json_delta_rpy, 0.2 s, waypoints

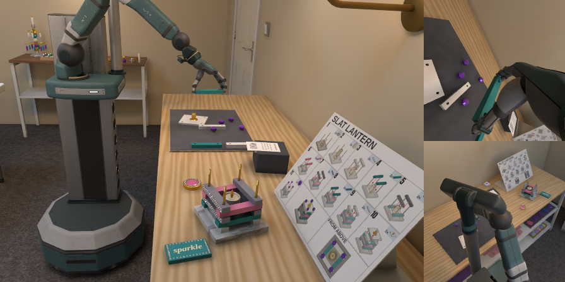R 206 605 183, 32 8 -94, -17 98 2, 96, tips 16 -21 119, 21 112 121, 4 110 123. Base. Camera 1609 470 545, -91 10 -39, 9 99 5

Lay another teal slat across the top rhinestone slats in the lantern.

{"arm": {"position": {"x": 0.1, "y": 0.0, "z": 0.0}, "rotation": {"roll": 0.0, "pitch": 0.1, "yaw": 0.1}, "thumb": {"thumb_x": -0.3, "thumb_y": 6.8, "thumb_z": 2.1}, "index": {"index_x": 0.4, "index_y": -7.8, "index_z": 2.7}, "middle": {"middle_x": 0.1, "middle_y": -5.2, "middle_z": 1.1}}, "base": {"forward": 66.4, "left": -0.1, "turn_left": -0.1}}
